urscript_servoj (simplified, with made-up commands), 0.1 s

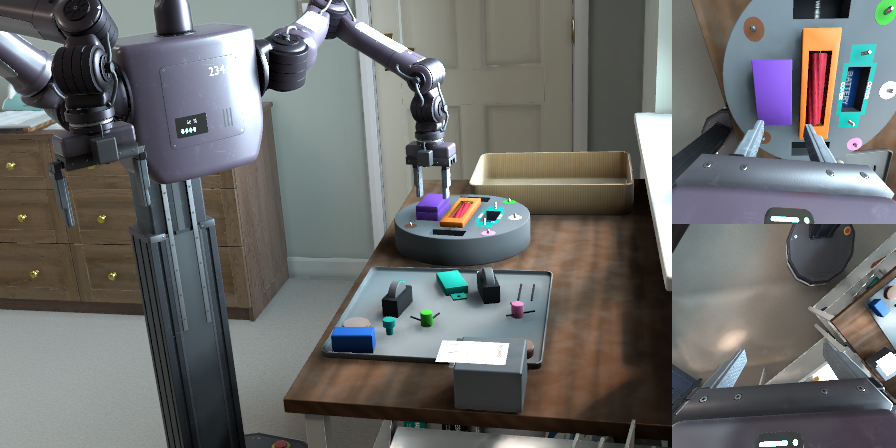R joints -10 134 22 118 -72 41 138, 398 -315 400, 0 0 -100, 0 100 0, 110. L joints 70 131 -102 111 -59 3 5, 115 580 140, 0 0 -100, 90 43 0, 57. Torso joints 757. Base. Camera 1628 -737 778, -78 53 -33, 58 81 -9
right: servoj([-0.1683, 2.3473, 0.3850, 2.0606, -1.2608, 0.7231, 2.4023])
right: rq_move(0)
left: servoj([1.2159, 2.2946, -1.7860, 1.9416, -1.0370, 0.0489, 0.0843])
left: rq_move(124)
set_torso([0.757])
set_base([0.000, 0.000, 0.0000])

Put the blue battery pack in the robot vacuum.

left: servoj([1.2048, 2.2222, -1.7443, 2.0357, -1.0557, -0.0046, 0.1291])
left: rq_move(142)
set_base([0.000, 0.000, -0.0001])
